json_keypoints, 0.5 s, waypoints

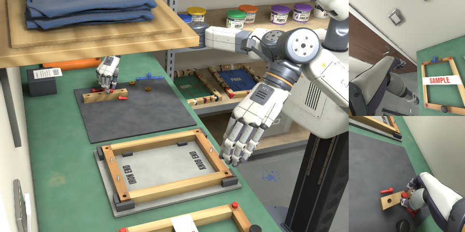R 539 -650 52, 0 0 -100, 82 57 0, 12, tips 15 28 125, 16 66 126, 6 44 74, -10 40 65, -22 39 60. L 611 254 412, 0 0 -100, -97 -24 0, 96, tips 15 12 123, 21 -106 124, 4 -106 125, -13 -107 122, -28 -104 102. Base. Camera 1096 750 924, -44 -70 -56, -86 50 5
{"right": {"points": [538.3, -649.4, 172.1, 525.5, -658.7, 52.1, 551.6, -640.5, 52.1], "thumb": [15.3, 28.0, 124.8], "index": [15.6, 66.1, 125.6], "middle": [6.0, 43.6, 74.1], "ring": [-9.8, 39.8, 65.5], "little": [-21.5, 38.6, 59.5]}, "left": {"points": [610.9, 254.8, 531.8, 554.8, 240.8, 411.7, 667.5, 268.2, 411.8], "thumb": [15.1, 12.0, 123.1], "index": [21.1, -105.7, 124.2], "middle": [4.0, -106.2, 125.3], "ring": [-12.5, -106.9, 121.5], "little": [-28.1, -104.4, 102.2]}, "base": [0.0, 0.0, 0.000]}

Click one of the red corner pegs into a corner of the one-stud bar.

{"right": {"points": [538.3, -649.3, 172.0, 530.3, -655.2, 52.0, 546.7, -643.8, 52.0], "thumb": [15.3, 35.0, 124.7], "index": [16.1, 57.5, 124.8], "middle": [5.9, 43.6, 74.2], "ring": [-9.9, 39.9, 65.6], "little": [-20.8, 38.7, 58.7]}, "left": {"points": [611.3, 254.9, 531.6, 555.0, 241.4, 411.5, 668.0, 267.9, 411.7]}}
